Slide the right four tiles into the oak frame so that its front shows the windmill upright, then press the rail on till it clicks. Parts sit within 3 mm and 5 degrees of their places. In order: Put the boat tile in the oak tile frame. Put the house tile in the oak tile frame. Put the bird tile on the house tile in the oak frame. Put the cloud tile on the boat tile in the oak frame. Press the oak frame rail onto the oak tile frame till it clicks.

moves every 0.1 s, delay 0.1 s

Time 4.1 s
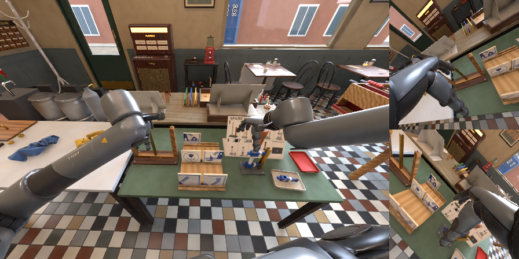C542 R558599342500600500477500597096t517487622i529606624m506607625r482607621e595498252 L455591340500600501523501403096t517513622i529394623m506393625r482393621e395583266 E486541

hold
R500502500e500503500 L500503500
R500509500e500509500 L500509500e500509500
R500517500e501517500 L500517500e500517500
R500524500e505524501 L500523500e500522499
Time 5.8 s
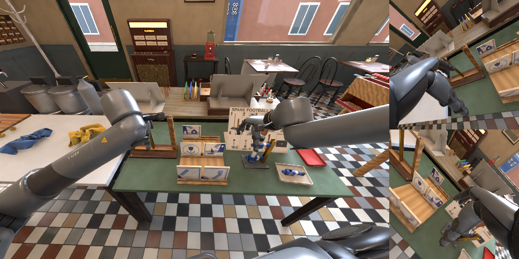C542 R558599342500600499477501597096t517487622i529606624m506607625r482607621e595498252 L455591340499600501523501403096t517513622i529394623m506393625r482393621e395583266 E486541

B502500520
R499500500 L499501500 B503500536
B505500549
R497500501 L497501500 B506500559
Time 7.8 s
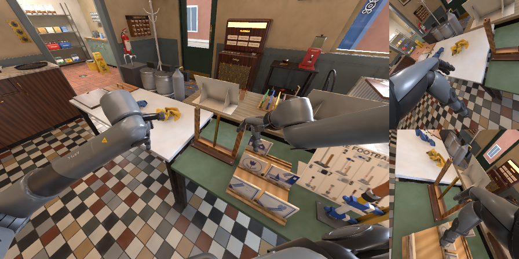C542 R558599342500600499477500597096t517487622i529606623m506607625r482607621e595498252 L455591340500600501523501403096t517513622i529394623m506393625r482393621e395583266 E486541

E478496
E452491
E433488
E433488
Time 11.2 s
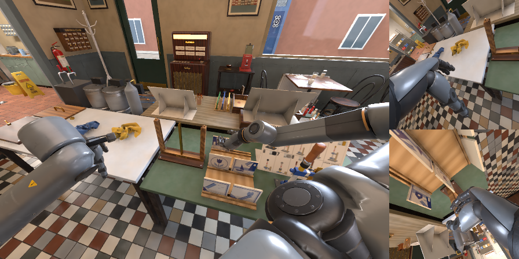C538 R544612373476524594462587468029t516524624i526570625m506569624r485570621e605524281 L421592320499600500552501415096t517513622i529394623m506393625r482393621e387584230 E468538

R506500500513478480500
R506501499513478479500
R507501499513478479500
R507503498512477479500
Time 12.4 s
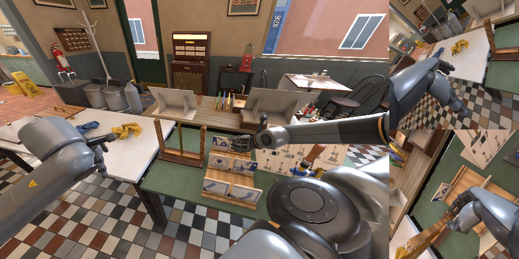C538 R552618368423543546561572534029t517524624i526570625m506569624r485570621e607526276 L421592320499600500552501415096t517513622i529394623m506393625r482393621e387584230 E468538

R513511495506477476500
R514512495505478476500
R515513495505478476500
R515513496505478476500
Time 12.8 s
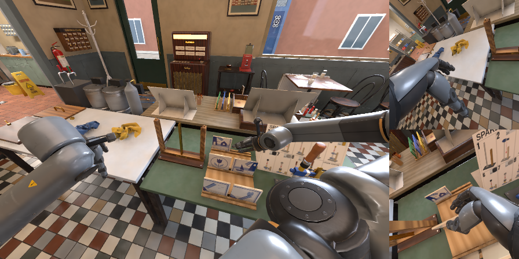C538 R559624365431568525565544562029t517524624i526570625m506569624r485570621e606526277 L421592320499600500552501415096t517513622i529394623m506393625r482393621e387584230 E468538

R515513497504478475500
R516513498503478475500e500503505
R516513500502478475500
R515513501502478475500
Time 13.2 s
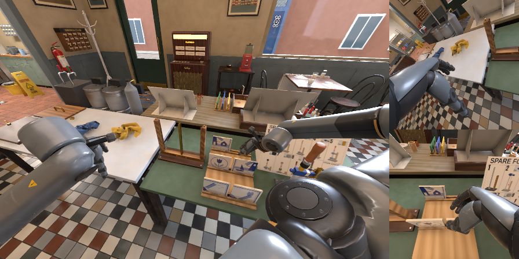C538 R567631363455589509551517584029t517524624i526570625m506569624r485570621e606526279 L421592320499600500552501415096t517513622i529394623m506393625r482393621e387584230 E468538

R514514502502479475500
R510512504502481477500
R506510505501484480500
R503507504501488485500
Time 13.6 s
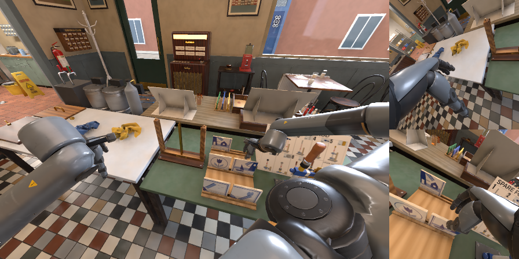C538 R573637364488599502525501597029t517524624i526570625m506569624r485570621e605528285 L421592320499600500552501415096t517513622i529394623m506393625r482393621e387584230 E468538

R501505503501492491500
R500502501500496496500
hold
hold
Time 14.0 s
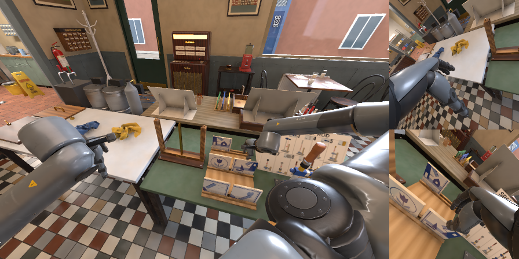C538 R574639365500600502515498599029t517524624i526570625m506569624r485570621e605529287 L421592320499600500552501415096t517513622i529394623m506393625r482393621e387584230 E468538

hold
R498506496500501500500t500505500i500495500m500496500r500495500
R496513493499501499500
R497516495499501499500t500505500i500495500m500496500r500494500
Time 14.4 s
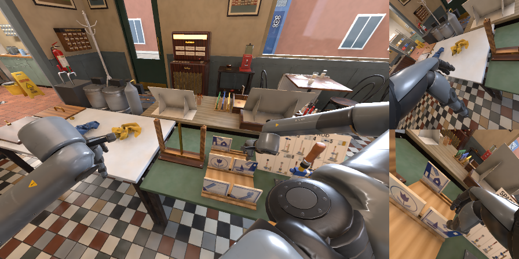C538 R573641364501600501516499599023t517527624i525566625m506566624r486566621e604530288 L421592320499600500552501415096t517513622i529394623m506393625r482393621e387584230 E468538

R499516498t500504500i500495500m500496500r500494500
R500517500t500504500i500495500m500496500r500494500
R500518500t500504500i500495500m500496500r501494500
R500516500t500504500i499495500m500496500r501494500
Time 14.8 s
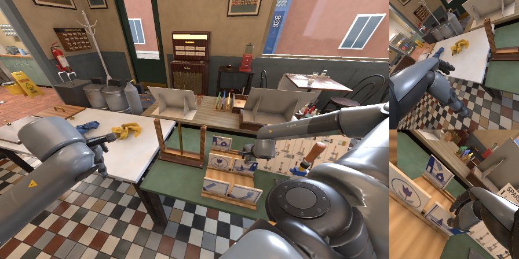C538 R573649363501600501516499599013t517532624i525561625m506562624r486559621e603533293 L421592320499600500552501415096t517513622i529394623m506393625r482393621e387584230 E468538

R500512500t500504500i499495500m500496500r501494500
R500507500t500504500i499494500m500496500r501494500
R500504500i500499500m500496500
Rt500500499m500496500
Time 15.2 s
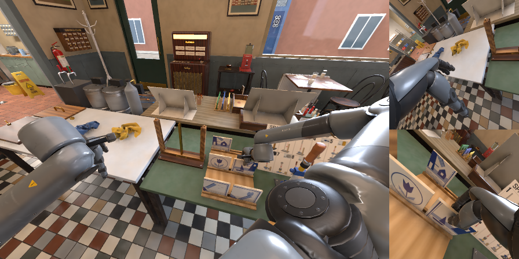C538 R573653363501600501516499599006t517534624i524556625m506557624r487553622e603535296 L421592320499600500552501415096t517513622i529394623m506393625r482393621e387584230 E468538

R500501499t500500499m500495500r500499499
Rt500503499i500497499m500500501r500498499
Rt502517495i499490496m500498498r500497499
Rt504531488i499483493m500494496r500497499
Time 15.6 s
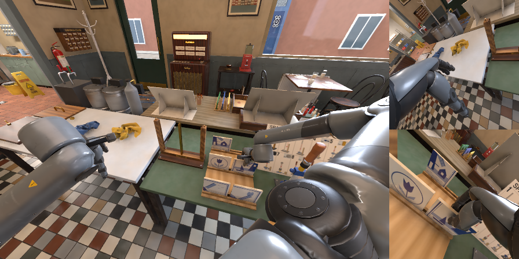C538 R573653363501600501516499599004t517535623i524556625m506555625r487552621e603535296 L421592320499600500552501415096t517513622i529394623m506393625r482393621e387584230 E468538

Rt505538481i498478490m500490494r500494497
hold
Ri498477489
R500498500
R500495500
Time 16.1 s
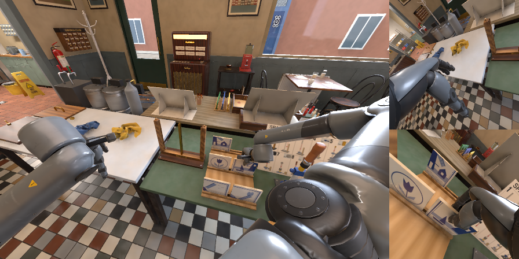C538 R573653363501600501516499599002t516537623i524556625m506554624r487552621e603535295 L421592320499600500552501415096t517513622i529394623m506393625r482393621e387584230 E468538

R500489500
R499484500
R499479500
R500476499
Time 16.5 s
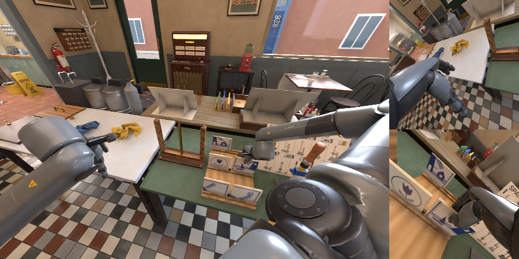C538 R573647363501600501516499599002t516537623i524556625m506554624r487552621e604532292 L421592320499600500552501415096t517513622i529394623m506393625r482393621e387584230 E468538

R500479499
R500486500
R500493500
hold
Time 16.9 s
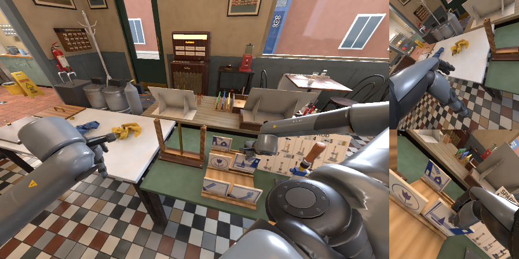C538 R573640363501600501516499599002t516537623i524556625m506554624r487552621e604529287 L421592320499600500552501415096t517513622i529394623m506393625r482393621e387584230 E468538

hold
hold
R496491492
R490482484499499499500e504494482
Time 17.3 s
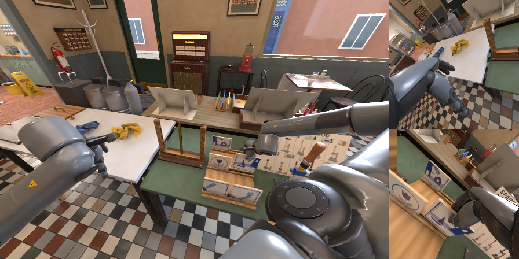C538 R572639362501600501516499599002t516537623i524556625m506554624r487552621e604528286 L421592319499600500552501415096t517513622i529394623m506393625r482393621e387584229 E468538

R477475480498499498500
R463472480498498498500
R453470486499498498500
R448469494500499499500
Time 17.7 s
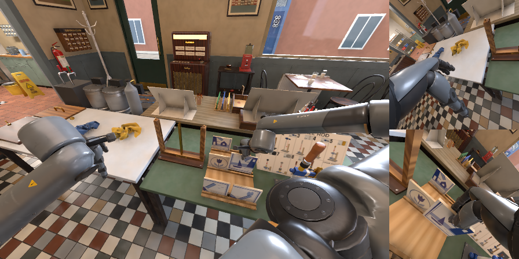C538 R558627355504600499514500599002t516537623i524556625m506554624r487552621e605526282 L421592320499600500552501415096t517513622i529394623m506393625r482393621e387584230 E468538

R446469501501499500500
R445468505501499501500
R445467509501499501500
R446468512501499501500
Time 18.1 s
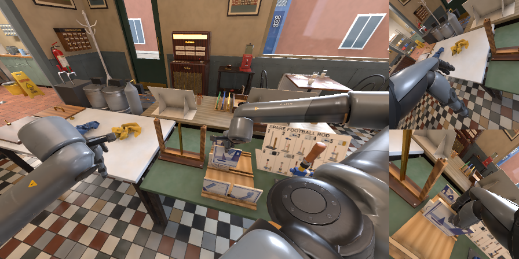C538 R534613356503600501513499599002t516537623i524556625m506554624r487552621e602530293 L421592320499600500552501415096t517513622i529394623m506393625r482393621e387584230 E468538

R448468515502499501500
R448468517
R448468519501500501500
R450469521502499501500e463507537
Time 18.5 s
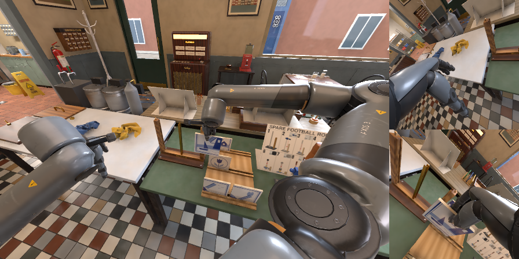C538 R511600364502600502512498599002t516537623i524556625m506554624r487552621e591536311 L421592320499600500552501415096t517513622i529394623m506393625r482393621e387584230 E468538

R451468523502499501500e462502532
R452468524
R452468526
R453469529502500500500
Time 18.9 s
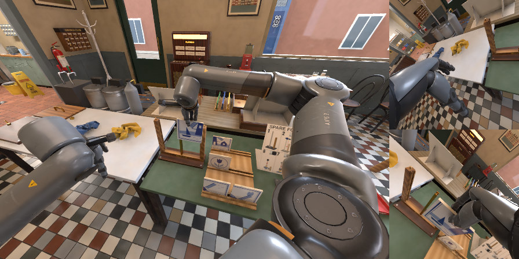C538 R489586376502600503511496599002t516537623i524556625m506554624r487552621e572538325 L421592320499600500552501415096t517513622i529394623m506393625r482393621e387584230 E468538

R455470531
R456470534501501500500
R459472536501501499500
R463477537500501499500
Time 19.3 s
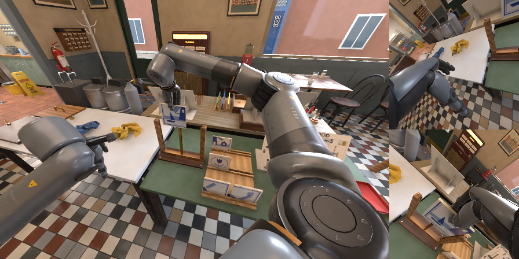C538 R470573391503600504512496599002t516537623i524556625m506554624r487552621e549536331 L421592320499600500552501415096t517513622i529394623m506393625r482393621e387584230 E468538

R472486534500501499500
R481496528500501498500
R491506520
R497512511
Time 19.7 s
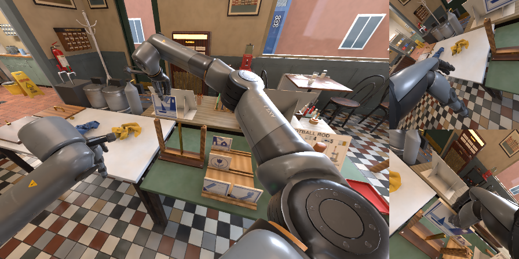C538 R461571403506600502513497599002t516537623i524556625m506554624r487552621e531536331 L421592320499600500552501415096t517513622i529394623m506393625r482393621e387584230 E468538

R501510505501500500500
hold
hold
Rt506535482i498476488r500495498
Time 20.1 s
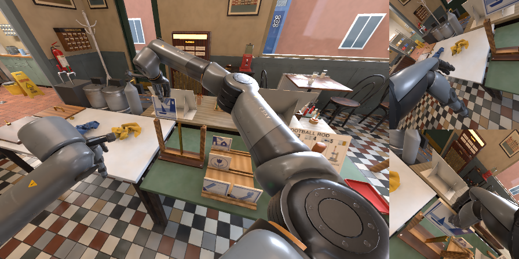C538 R460574404506600503513496599002t516537623i524556625m506554624r487552621e530537331 L421592320499600500552501415096t517513622i529394623m506393625r482393621e387584230 E468538

hold
hold
R504501498
R506503496499499500500
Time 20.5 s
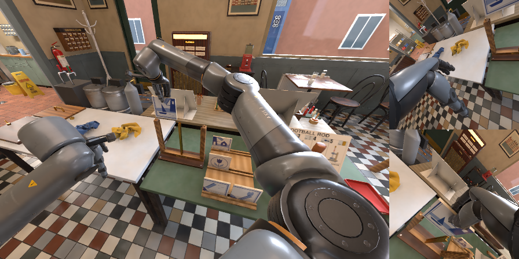C538 R461574404506600503513496599002t516537623i524555625m506554624r487552621e531537331 L421592320499600500552501415096t517513622i529394623m506393625r482393621e387584230 E468538

R505505497
R502506499
R500507500
R499507499
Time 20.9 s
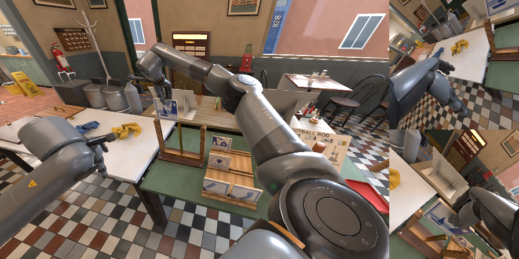C538 R462577403506600502513497599002t516537623i524555625m506554624r487552621e533539332 L421592320499600500552501415096t517513622i529394623m506393625r482393621e387584230 E468538

R500507499
R501507499
R501507499
R500508500
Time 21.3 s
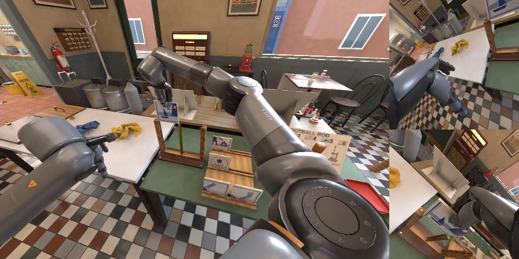C538 R462581403506600502513497599002t517537623i524555625m506554624r487552621e534540332 L421592320499600500552501415096t517513622i529394623m506393625r482393621e387584230 E468538

R499505500
hold
hold
hold
hold
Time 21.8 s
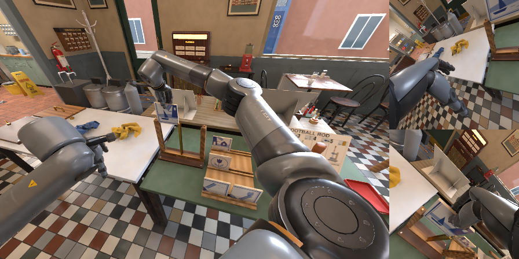C538 R462582403506600502513497599002t517537623i524555625m506554624r487552621e534541332 L421592320499600500552501415096t517513622i529394623m506393625r482393621e387584230 E468538

hold
R500498499
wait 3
R500511500
R500526500
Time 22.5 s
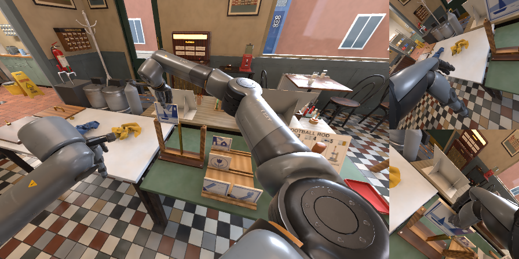C538 R462584403506600502513497599002t517537623i524555625m506554624r487552621e534541332 L421592320499600500552501415096t517513622i529394623m506393625r482393621e387584230 E468538

R500540500
R500547500
R500552499500501501500
R500553499
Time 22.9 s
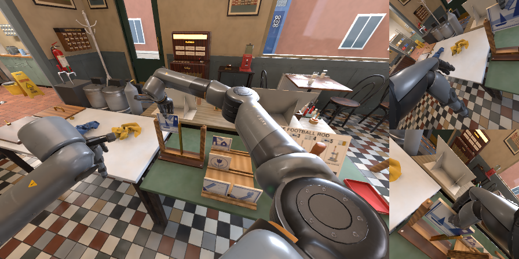C538 R462604403506600502513497599002t517537623i524555625m506554624r487552621e535549333 L421592320499600500552501415096t517513622i529394623m506393625r482393621e387584230 E468538

R500553499
R500553499499500500500
R500552499
R500548499
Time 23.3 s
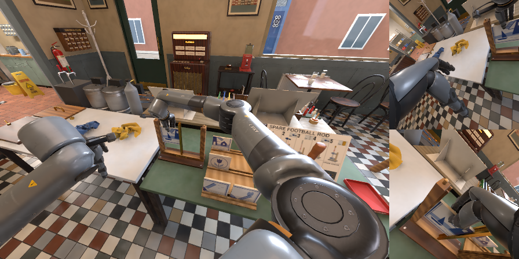C538 R463628403506600501514498599002t517537623i524555625m506554624r487552621e532559333 L421592319499600500552501415096t517513622i529394623m506393625r482393621e387584230 E468538

R500539499
R500529499
R500519499
R500513499
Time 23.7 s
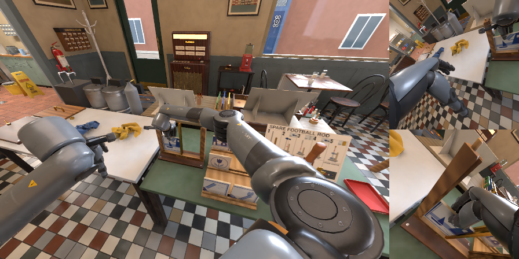C538 R463642403506600501514498599002t517537623i524555625m506554624r487552621e529566332 L421592319499600500552501415096t517513622i529394623m506393625r482393621e387584230 E468538

R500506499
hold
Rt506535482i498475487m500492496
hold
R500499499t504527488i498481491m500494497r500496498
Rt501510497i499493498m500498499r500499500
R500498499t500499500i500501500m500501500r500501500
Rt500499500i500501500m500501500r500501500
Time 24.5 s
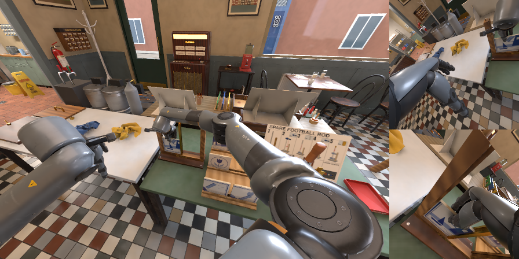C538 R463644403505600501514498599004t517535624i524557625m506555624r487553622e528567331 L421592320499600500552501415096t517513622i529394623m506393625r482393621e387584230 E468538

R500498500t500498500i500501500m500501500r500502500
R500497500t500498500i500502500m500502500r500502500
R500495499t500495499i501506499m500506499r499507500
R500484499t500491500i501511499m500511500r499511500
